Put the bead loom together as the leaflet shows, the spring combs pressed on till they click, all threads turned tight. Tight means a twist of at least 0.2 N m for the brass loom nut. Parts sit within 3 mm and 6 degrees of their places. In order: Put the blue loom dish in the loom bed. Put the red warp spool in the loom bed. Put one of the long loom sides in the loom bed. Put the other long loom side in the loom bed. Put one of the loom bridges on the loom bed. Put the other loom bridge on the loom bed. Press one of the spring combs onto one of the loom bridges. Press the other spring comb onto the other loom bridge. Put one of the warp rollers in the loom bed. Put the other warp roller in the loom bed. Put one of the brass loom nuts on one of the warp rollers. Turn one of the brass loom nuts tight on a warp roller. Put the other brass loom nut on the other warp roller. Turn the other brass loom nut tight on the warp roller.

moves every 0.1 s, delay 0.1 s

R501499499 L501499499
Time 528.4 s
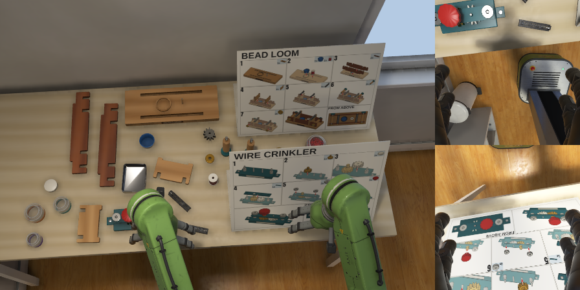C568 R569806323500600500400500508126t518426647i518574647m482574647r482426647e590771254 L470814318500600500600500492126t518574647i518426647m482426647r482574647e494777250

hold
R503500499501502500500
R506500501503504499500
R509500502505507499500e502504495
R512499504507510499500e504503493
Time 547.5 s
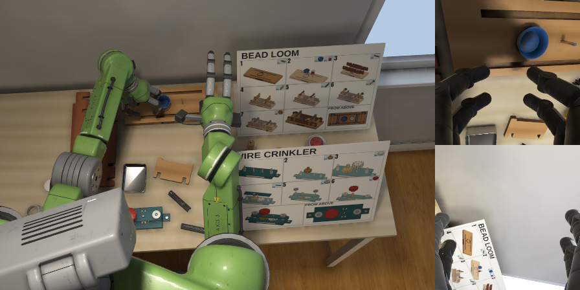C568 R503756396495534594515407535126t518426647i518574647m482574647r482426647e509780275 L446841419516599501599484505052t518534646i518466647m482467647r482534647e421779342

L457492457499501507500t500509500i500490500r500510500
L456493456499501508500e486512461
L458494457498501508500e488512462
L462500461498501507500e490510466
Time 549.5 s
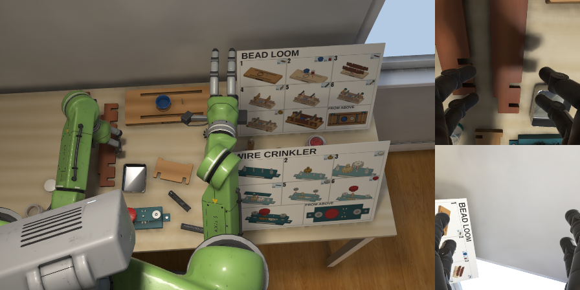C568 R513752399512521597480405523126t518426647i518574647m482574647r482426647e509783274 L419845393500600500600500503070t518543646i518457647m482457647r482543647e412790316

R528476498512509447500
R522470495511510439500
R512466491510511432500
R498465487509513424500
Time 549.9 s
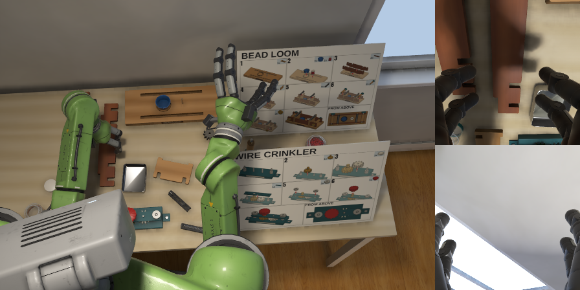C568 R522740397529488595417448519126t518426647i518574647m482574647r482426647e509787271 L419845393500600500600500503070t518543646i518457647m482457647r482543647e412790316

R481469484508515419500
R464476484507516415500
R448488485507516412500
R436505486507515410500 L500500499
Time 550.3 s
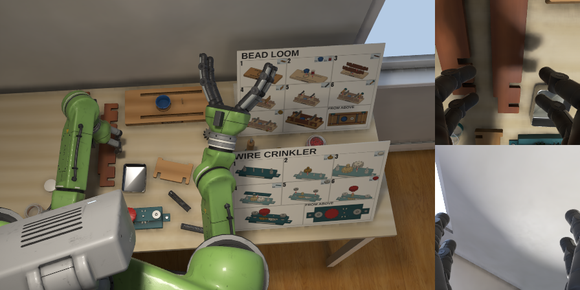C568 R509729391511453587425553538126t518426647i518574647m482574647r482426647e510792267 L419845393500600500600500503070t518543646i518457647m482457647r482543647e412790316

R428525489507514409500
R427545491508512409500e501518492 Le500499500
R432563492509509411500
R443578491509504414500
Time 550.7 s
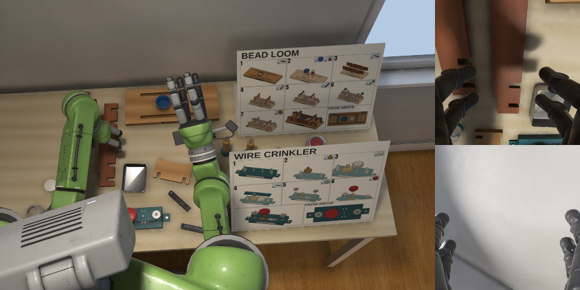C568 R479746387466460585533579551126t518426647i518574647m482574647r482426647e511799263 L419845393500600500600500503070t518543646i518457647m482457647r482543647e412789316

R457588491507501418500
R472593490505498423500
R486592487504494429500
R499587486502492436500
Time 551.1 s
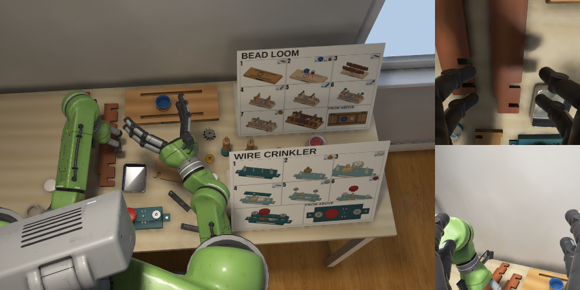C568 R466784384445506583583502555126t518426647i518574647m482574647r482426647e512801258 L419845393500600500600500503070t518543646i518457647m482457647r482543647e412789316

R509575485500492445500
R515563485498492454500
R516550486497492463500
R515537489498494472500
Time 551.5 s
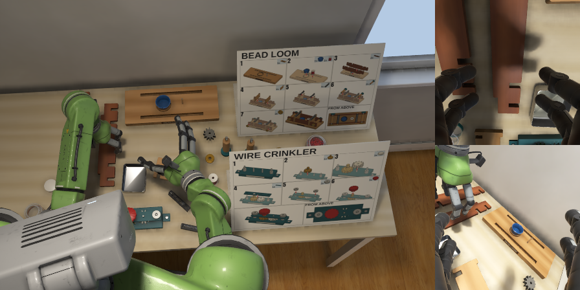C568 R471813378452543577560452564126t518426647i518574647m482574647r482426647e513800255 L419845393500600500600500503070t518543646i518457647m482457647r482543647e412789316

R511523492498496482500
R506511495499498491500
hold
hold
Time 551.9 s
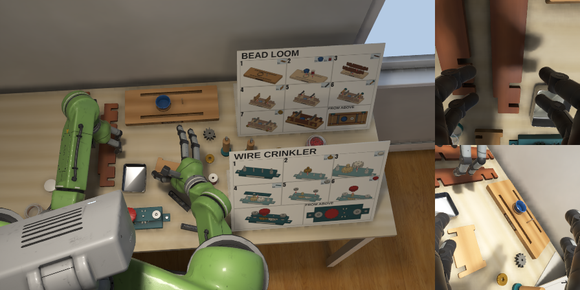C568 R474819376458552574548444567126t518426647i518574647m482574647r482426647e513800254 L419845393500600500600500503070t518543646i518457647m482457647r482543647e412789316

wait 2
R504501498496497494500t500502500i500498500m500498500r500502500
R508503497492495487500t500508500i500492500m500492500r500508500
R513504497488492481500t500512500i500488500m500488500r500512500
R515506496485491478500t500511500i500489500m500489500r500511500
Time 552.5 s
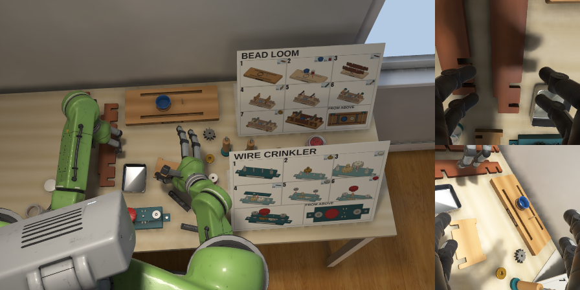C568 R476820375461562568538444573120t518432647i518568647m482568647r482432647e512799260 L419845393500600500600500503070t518543646i518457647m482457647r482543647e412789316

R517507496484490476500t500508500i500489500m500489500r500511500
R517507496484490475500t500505500i500489500m500489500r500511500
R517507495484490475500t500505500i500489500m500489500r500511500
R516507495484490476500t500506500i500489500m500489500r500511500
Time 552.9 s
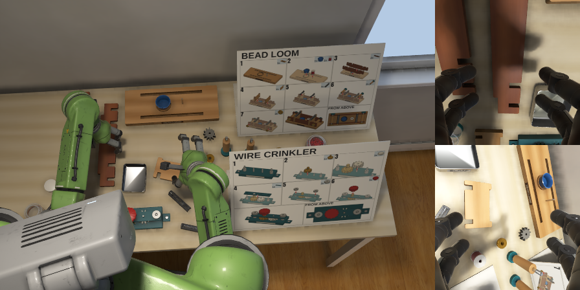C568 R484824373477585548509453588095t518443647i518553647m482553647r482447647e510797274 L419845393500600500600500503070t518543646i518457647m482457647r482543647e412789316

R516507495484490476500t500507500i500489500m500489500r500511500
R516508495484490475500t500508500i500489500m500489500r500511500
R515508496484490475500t500509500i500489500m500489500r500511500
R515509496485490476500t500509500i500488500m500488500r500512500
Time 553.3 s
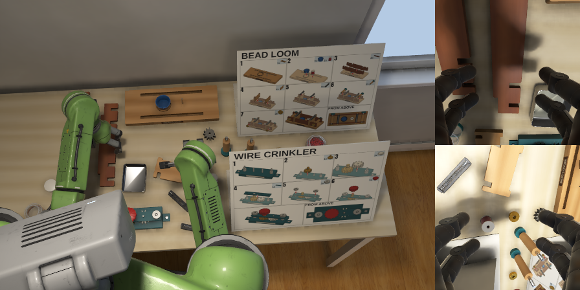C568 R491828371504597525483475595072t518452647i518540647m482540647r482460647e507793286 L419845393500600500600500503070t518543646i518457647m482457647r482543647e412789316

R515514497487492479500t500509500i500490500m500490500r500510500
R515521498489494483500t500510500i500494500m500494500r500506500
R512523499494496490500t500512500i500497500m500497500r500503500
R509521500498498496500t500504499i500492498m500492498r500508498
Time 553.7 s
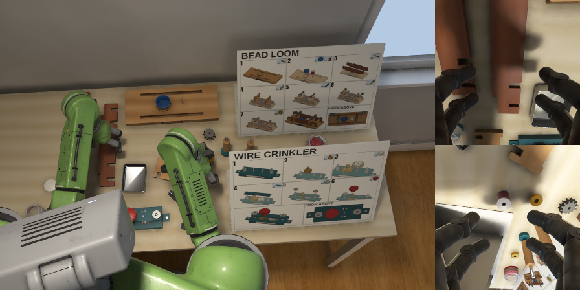C568 R498835370528595510469500595049t518465647i518529647m482529647r482471647e504793292 L419845393500600500600500503070t518543646i518457647m482457647r482543647e412789316

R505512499t500514496i500477493m500477493r500523493
R502505499t500503499i500498499m500498499r500502499
R500500499t500501501i500508502m500508502r500492502
hold
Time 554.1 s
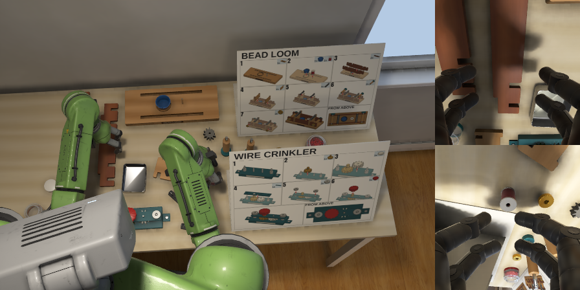C568 R500840370530595509468501595028t518474645i518518644m482518644r482482644e505794292 L419845393500600500600500503070t518543646i518457647m482457647r482543647e412789316

R500501499
R503509500
R506518502
R507524502
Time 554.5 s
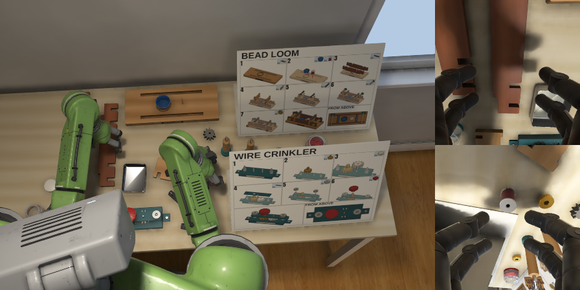C568 R500842370530595509468501595040t518472647i518528647m482528647r482472647e505795292 L419845393500600500600500503070t518543646i518457647m482457647r482543647e412789316

R507524502
R507524501
R506521502
R505516501
